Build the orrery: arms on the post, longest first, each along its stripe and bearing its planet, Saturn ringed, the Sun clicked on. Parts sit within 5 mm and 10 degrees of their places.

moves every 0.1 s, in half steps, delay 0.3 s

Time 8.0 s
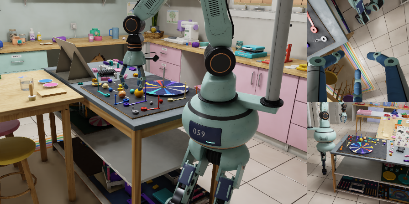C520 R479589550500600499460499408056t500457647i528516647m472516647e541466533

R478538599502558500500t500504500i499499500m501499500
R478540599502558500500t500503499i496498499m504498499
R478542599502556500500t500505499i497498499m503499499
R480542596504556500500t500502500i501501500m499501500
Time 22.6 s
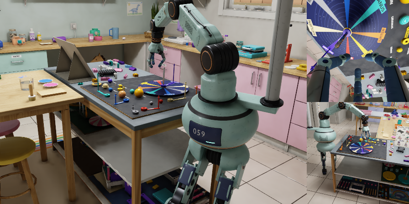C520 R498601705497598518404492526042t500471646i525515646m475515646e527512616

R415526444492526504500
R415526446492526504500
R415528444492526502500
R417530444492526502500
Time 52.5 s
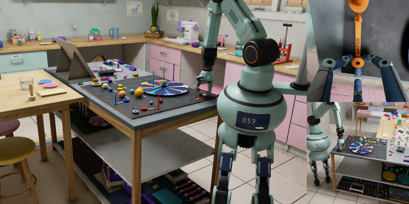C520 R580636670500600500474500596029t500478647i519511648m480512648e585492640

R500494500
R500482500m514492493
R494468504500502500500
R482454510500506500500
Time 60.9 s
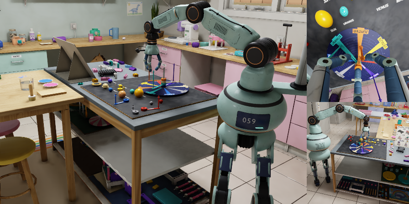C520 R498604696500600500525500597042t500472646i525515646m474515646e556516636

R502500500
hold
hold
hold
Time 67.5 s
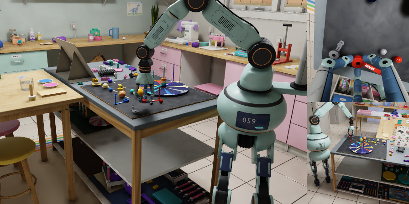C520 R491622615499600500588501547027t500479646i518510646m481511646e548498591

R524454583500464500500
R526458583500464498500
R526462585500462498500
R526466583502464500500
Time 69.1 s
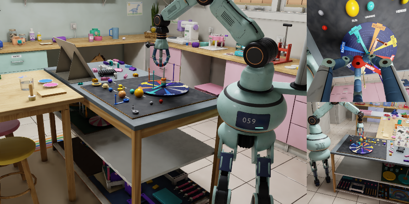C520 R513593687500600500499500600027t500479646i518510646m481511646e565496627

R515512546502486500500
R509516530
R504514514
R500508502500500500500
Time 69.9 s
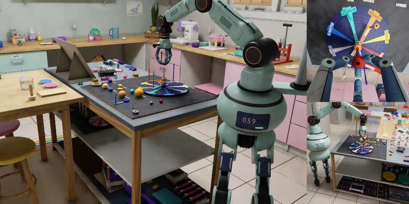C520 R518596703500600500480500598027t500479646i519510646m481511646e567503637

hold
R500506498
R500514496
R498526496
R498534498
R500538500500498500500
R500538500
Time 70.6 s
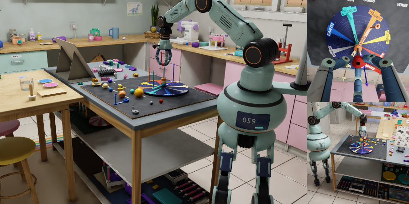C520 R518597702500600500480500598027t500479646i519510646m481511646e566504637

R500548498
R500558498i487494494m513492494
R500552500
R500538500
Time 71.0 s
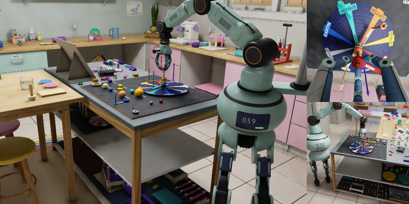C520 R517605702500600500479500598027t500479646i518510646m481512646e565507639

R500524498
R500512498
R500504500
hold
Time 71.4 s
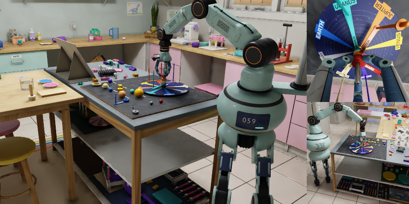C520 R517617702500600500479500598027t500480646i518511646m481512646e563512641

R500500500
hold
hold
R500500500500494500500
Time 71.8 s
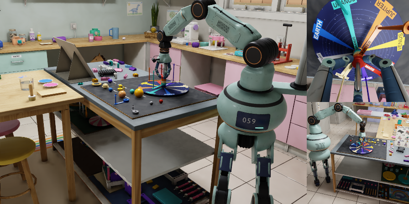C520 R517618702500600500479500598027t500480645i518511646m481512646e563513641

R500502500500488500500
hold
Ri489492494m514492493
hold
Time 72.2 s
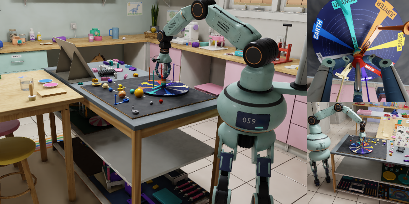C520 R517618702500600500477500597027t500480645i518511646m481512646e563513641

hold
hold
Rt500504498i494497498m507496497
Rt500501500i499500500m500500501
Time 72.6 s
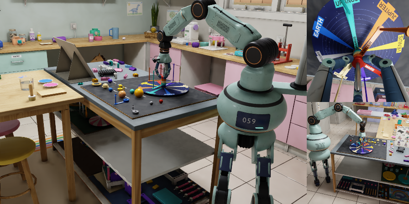C520 R517618702500600500474500597027t500479646i518511646m481511646e563513641

Rt500498500i502501500m498501500
Rt500496500i503502500m497502500
Rt500494500i505503500m496502499
Rt500494500i505503500m496502499
Rt500496501i504502500m497501500
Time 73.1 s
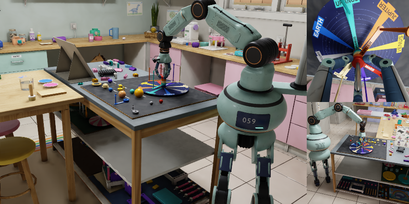C520 R517618702500600500474500597030t500478646i519512646m479512647e563513641

hold
hold
hold
R500482500
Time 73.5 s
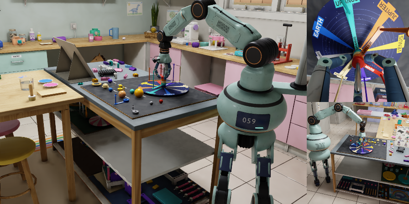C520 R517618702500600500474500597041t500472646i524515646m475514646e563513641

R500462500
R500442500
R500428498
R492416490
R480416480
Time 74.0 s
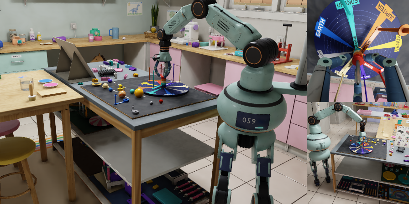C520 R517614702500600500474500597042t500471647i525515646m475514646e563511640

R459438455
R442468435500502500500
R432490422500504500500
R430500420500504500500
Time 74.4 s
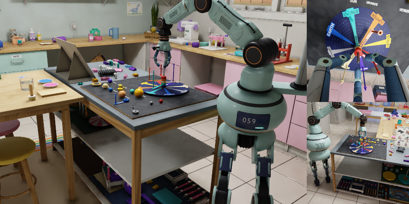C520 R515597700500600500474500597042t500471647i525515646m475514646e566503636

R432508422500504500500
R432514424
R432520424498502500500
R432524424498504500500
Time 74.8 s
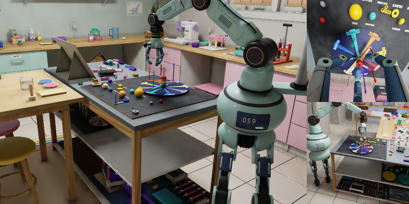C520 R500593682500600501477499597042t500471647i525515646m475514646e558501624

R434528426500504502500
R436534426
R438540428500502500500
R438546430500504500500
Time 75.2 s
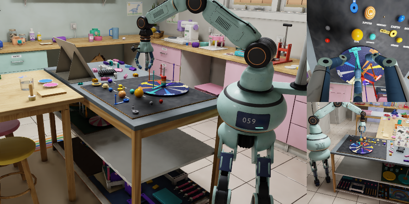C520 R485597665500600500479500598042t500471647i525515646m475514646e550505617

R442556435
R447564439500502502500
R457568451
R469568465
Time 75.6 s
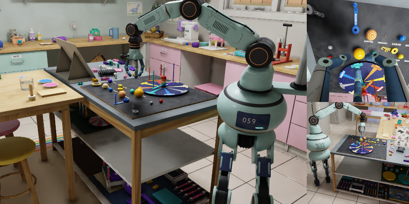C520 R473605652501600500481500598042t500471647i525515646m475514646e544512612

R480560480
R490548490
R496528496
R500516498
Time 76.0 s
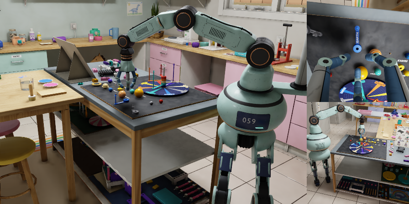C520 R464619641500600501482500598042t500471647i525515646m475514646e537524608

hold
R500502500
hold
hold
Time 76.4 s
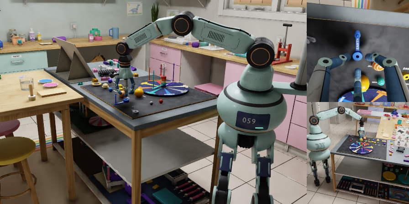C520 R462627639500600500482500598042t500471647i525515646m475514646e535528608

hold
R502510500500502500500
R504520502
R504528502
R502528502498500500500
R500526500
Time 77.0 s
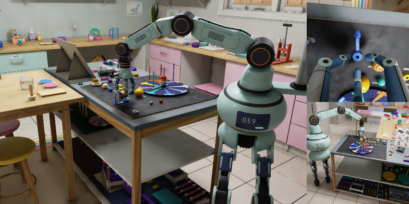C520 R462628639500600500482500598042t500471647i525515646m475514646e535529608

R500524500
R500516500
R500508500
R500504500
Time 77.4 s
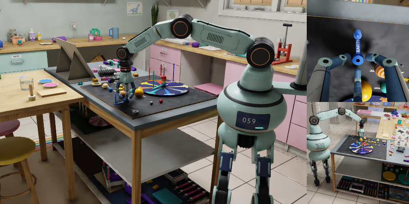C520 R463634640500600499483501599042t500471647i525515646m475514646e534532609

hold
hold
hold
hold
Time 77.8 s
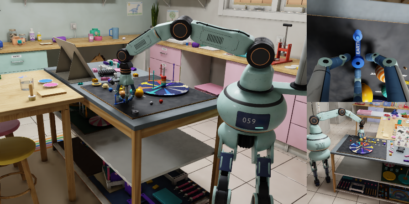C520 R463636640500600499483501599042t500471647i525515646m475514646e534534609

Rt500505500i497498500m504498500
hold
Rt500505500m504498500
Rt500505500i497498500m504498500
Rt500505500i497498500m504498500
Rt500505500i497498500m504498500
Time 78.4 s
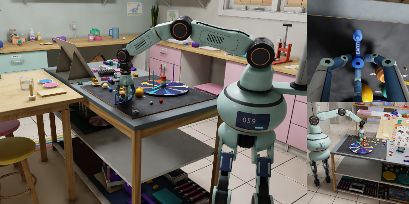C520 R463636640500600499483501599035t500475647i523514646m478513646e534534609

Rt500501500i499499500m501500500
Rt500504498i495497498m505497498
Rt500508496i490494495m510494495
Rt500511495i486492494m514491493
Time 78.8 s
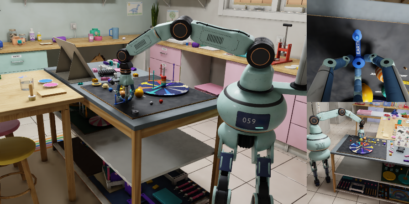C520 R463636640500600499483501598029t500479647i521512647m480512647e534534609

R500494498
R500482498
R502466502m514493493
R506448508500498500500
R516432518500492500500
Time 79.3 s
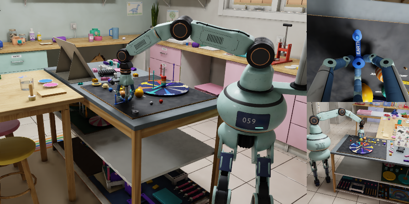C520 R463635639500600499483501598027t500480646i520511646m481511646e534533608

R527418533500482500500
R541416547500476498500
R551422557500470498500
R556432565500468500500
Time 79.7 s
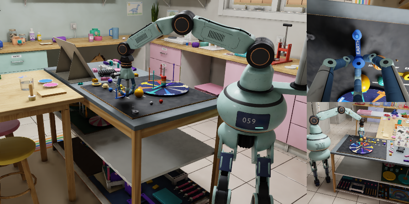C520 R464625641500600500480500598027t500480646i520511646m481511646e536526609

R560440569500466500500
R564448572500464498500
R564456572500462498500
R564460574500462498500
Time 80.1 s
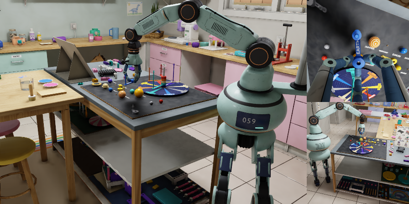C520 R476607655499600500457500590027t500480646i520511646m481511646e546509615

R564464574500462498500
R562470572500462498500
R562474572500464500500i486494494m513493494
R564480574500462500500
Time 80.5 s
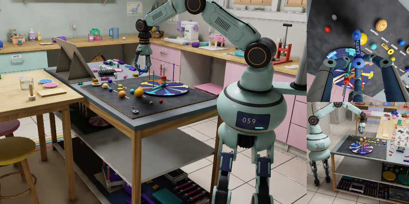C520 R489598669500600500436500577027t500480646i520511646m481511646e553504620

R564484572500462498500
R560492569500464498500
R554500563500468498500
R545508551500476500500
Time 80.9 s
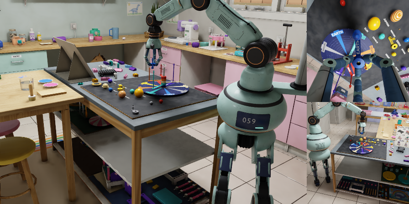C520 R502593685500600500417500556027t500481646i520512646m481511646e560500627

R533516537500486500500
R521520523500492500500
R510516510
R502510502
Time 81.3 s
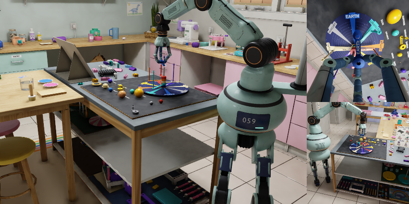C520 R514592698500600500406500535027t500481646i520512646m481511646e566501634

hold
hold
hold
hold
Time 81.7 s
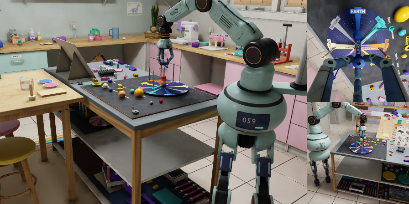C520 R517596702500600500405500531027t500481646i520512646m481511646e567503637

hold
R502506504500504500500
R506514506500508500500
R506524504
R502532500
R500534498
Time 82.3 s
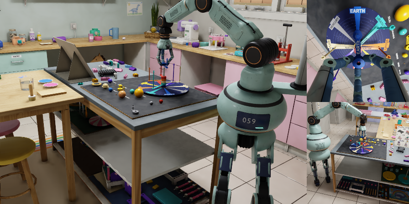C520 R518597702500600500406500533027t500481646i520512646m481511646e566503637

R500532500
R500538500
R500546500
R500542498
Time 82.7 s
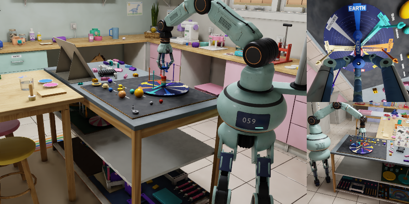C520 R518604702500600500406500535027t500481646i520512646m481511646e565506639

R500530500
R500516500
R500508500
R500504500
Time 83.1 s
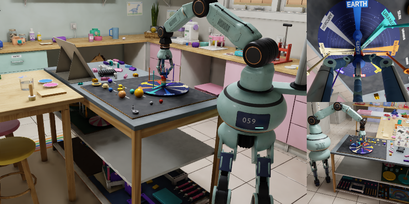C520 R518612702500600500406500535027t500481646i519512646m481511646e564510640

hold
hold
hold
hold
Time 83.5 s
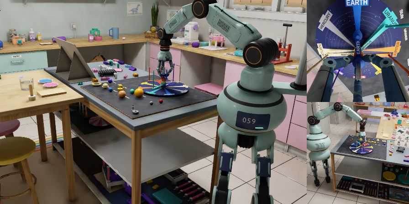C520 R518614702500600500406500535027t500481646i519512646m481511646e564511641

Rt500505498i493496497m507497497
Rt500499500i499500500m501500500
Rt500498500i502501500m498501500
Rt500496500i504502500m497502500
Rt500492500i506503500m494503500
Rm495503500
Ri502501500m497502500
